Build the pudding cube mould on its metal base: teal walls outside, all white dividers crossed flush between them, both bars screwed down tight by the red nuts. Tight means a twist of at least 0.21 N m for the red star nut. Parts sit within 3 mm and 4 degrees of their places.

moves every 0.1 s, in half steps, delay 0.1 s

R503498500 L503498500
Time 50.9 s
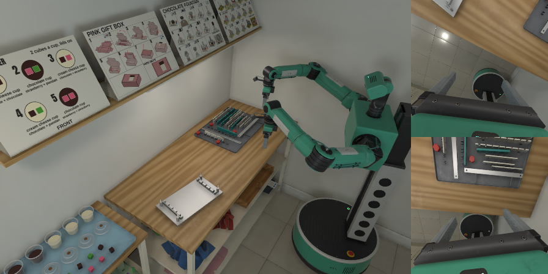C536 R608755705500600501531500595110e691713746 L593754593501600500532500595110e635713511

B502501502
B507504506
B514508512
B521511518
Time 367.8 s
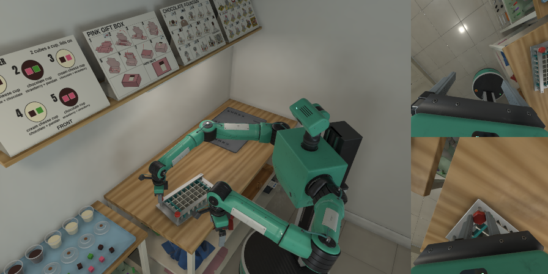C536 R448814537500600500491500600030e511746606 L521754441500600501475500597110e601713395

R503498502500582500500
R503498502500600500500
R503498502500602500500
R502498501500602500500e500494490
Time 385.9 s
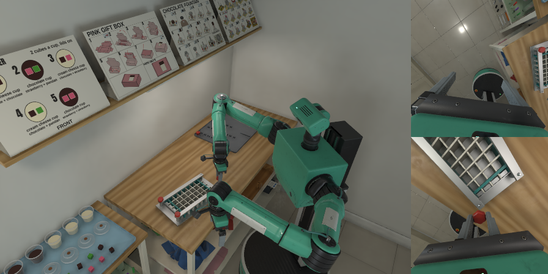C536 R527800566500600500474500597030e531731658 L521754442500600501475500597110e600713395

R499538502
R502534501
R503526500
R503520500
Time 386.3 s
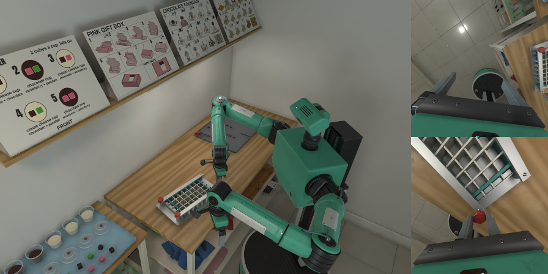C536 R527808566499600500474500597030e529735657 L521754442500600501475500597110e600713395

R502514501
R502510501
R502508501
R503510500
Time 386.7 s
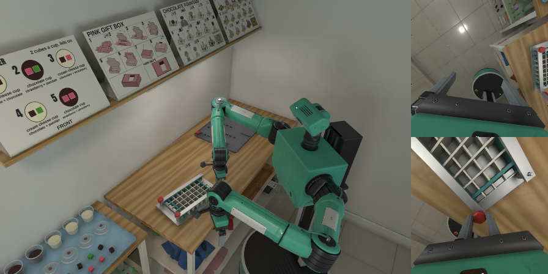C536 R527812566499600500474500597030e529736657 L521754442500600501475500597110e600713395

R503508500
R502506501
hold
hold
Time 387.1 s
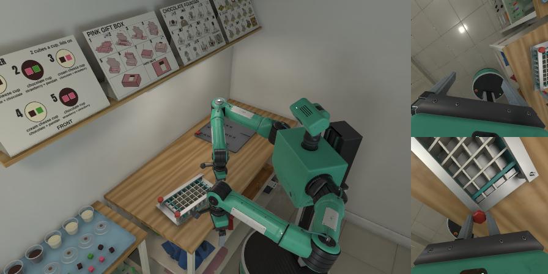C536 R526813566499600500474500597030e529737656 L521754442500600501475500597110e600713395

R502500501500542500500
R502500501500586500500e498500496
R502500501499600502500
R502500501502600501500
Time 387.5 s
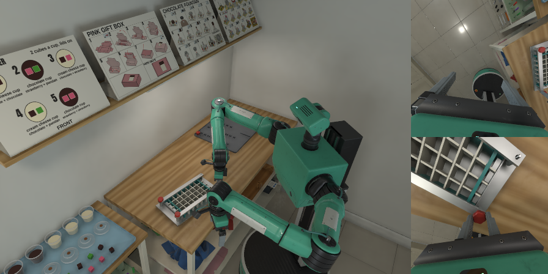C536 R526813566499600500515500599030e529738656 L521754442500600501475500597110e600713395

R503500502500604500500
R503500502500604500500e500502500
R503500502500602500500
R503500502500600500500
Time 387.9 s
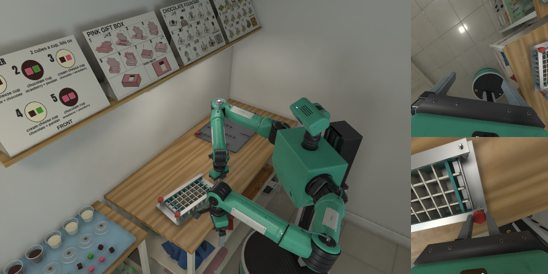C536 R526813566498600500580501560030e529739657 L521754441500600501475500597110e601713395

R503500502500602500500
R503500502500602500500e498504493
R503500502500602500500
R503500502500602500500
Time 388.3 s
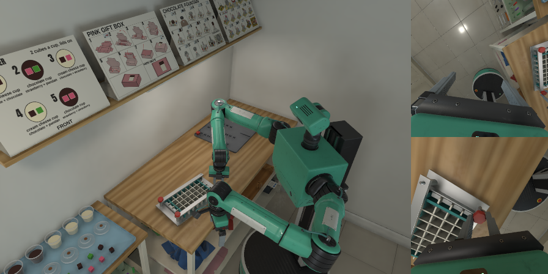C536 R526813566498600500599502487030e529740657 L521754442500600501475500597110e601712395

R503500502501602498500
R504500501501600498500e498504496
R504500501500600500500
R504500501500602500500
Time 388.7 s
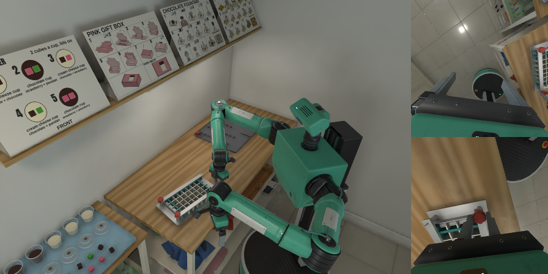C536 R526813566498600500561501421030e529741657 L521754442500600501475500597110e601713395

R504500501500602500500
R504500501500602500500e497502498
R504500501501602498500
R504500501501600498500
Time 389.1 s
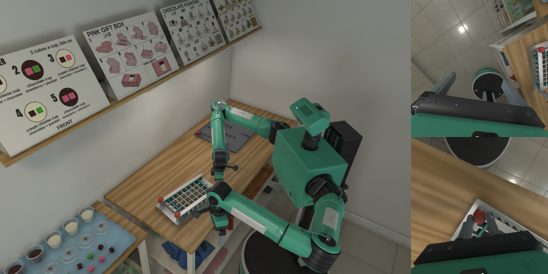C536 R526813566498600500488500401030e529743658 L521754442500600500475500597110e600713395

R504500501500602500500e498508499
R504500501500602500500
R504500501500602500500
R504500501500594500500e497504498
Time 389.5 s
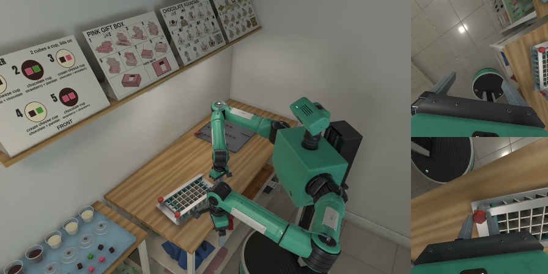C536 R526813566498600500422498438030e529744658 L521754442500600501475500597110e600712395

R504500501500558500500
R504500501500520500500
hold
hold
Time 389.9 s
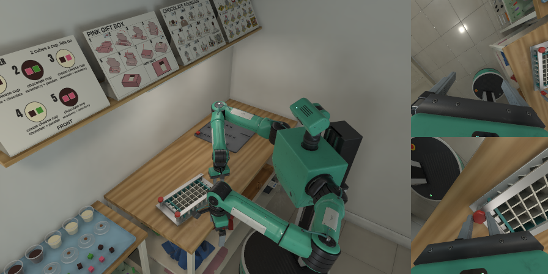C536 R526813566498600500405498469030e529744658 L521754442500600501475500597110e601713395

R504500501498500499510
hold
R503500500500498500500
hold
R501498498500476500500
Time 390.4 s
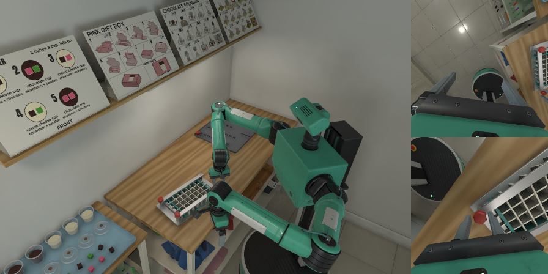C536 R527814566498600500405498469040e529745658 L521754442500600500475500597110e600713395

R502498501500434500500
R502498501500404500500e497496498
R502498501500394500500
R503498500500396500500e498492496
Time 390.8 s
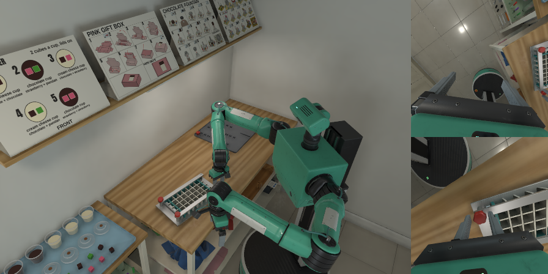C536 R527814566499600500427499432040e529744658 L521754442500600501475500597110e600713395

R502500501500394500500
R502498501500394500500e498492499
R502498501500394500500
R503498500500394500500
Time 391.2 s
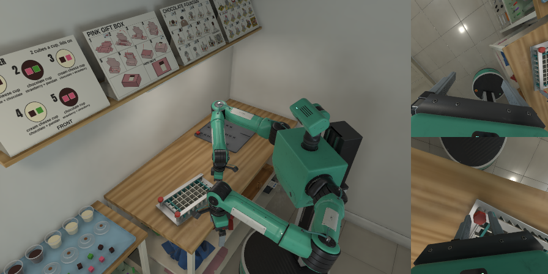C536 R527814566499600500498500400040e529743657 L521754442500600501475500597110e600713395

R501500498500394500500e497494498
R500498500500394500500
R502498501500394500500
R502498501498394499500e500494497
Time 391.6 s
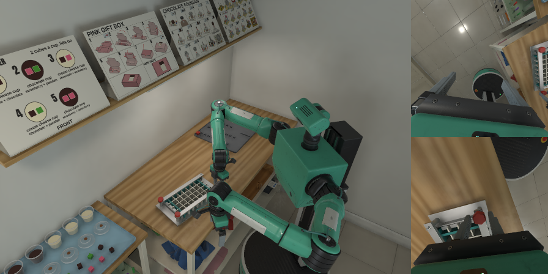C536 R526814566498600501571502430040e529741657 L521754442500600501475500597110e600713395

R502498501498394499500
R502498501500394500500e498492496
R503500500500396500500
R503498500500396500500
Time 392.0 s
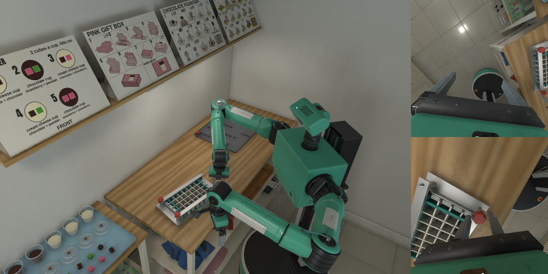C536 R526814566498600500600502503040e529740657 L521754442500600500475500597110e600713395

R502498501500396500500e498490496
R502500501500396500500
R503498500500396500500
R502498501500394500500
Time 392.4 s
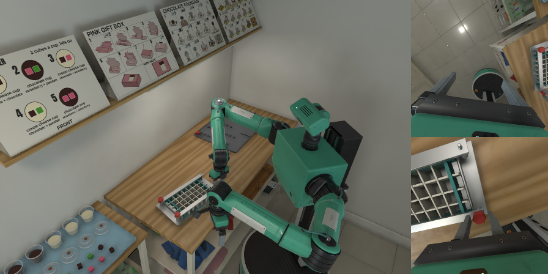C536 R527814566498600500568501573040e529738656 L521754442500600501475500597110e600713395

R502498501500394500500e498490496
R502500501500394500500
R502498501500396500500
R502498501501396498500
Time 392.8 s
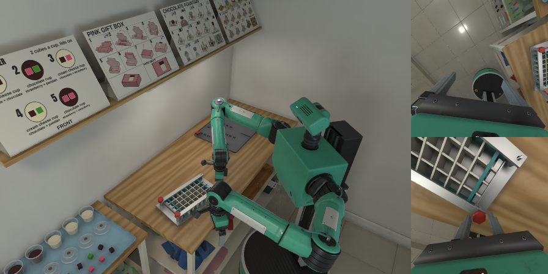C536 R527814566498600500493500600040e529737656 L521754442500600501475500597110e600712395

R500498500500394500500e498490493
R501498498500418500500
R503498500500462500500
hold
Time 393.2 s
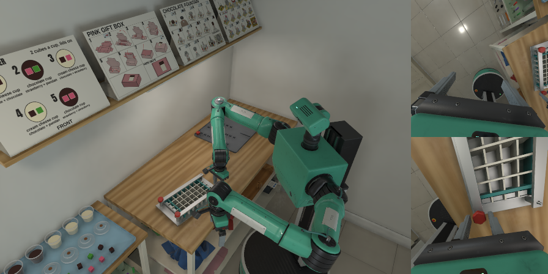C536 R527814566498600500428499570040e529736656 L521754442501600501475500597110e600713395

hold
hold
hold
R502498501500500500460
hold
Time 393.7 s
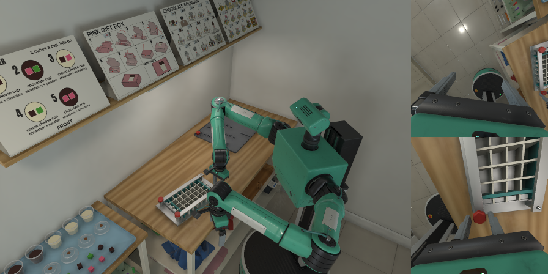C536 R527814566498600500426499567040e529736656 L521754442500600501475500597110e600713395

hold
hold
R503498500500524500500
R503498500500566500500
R503498500500596500500
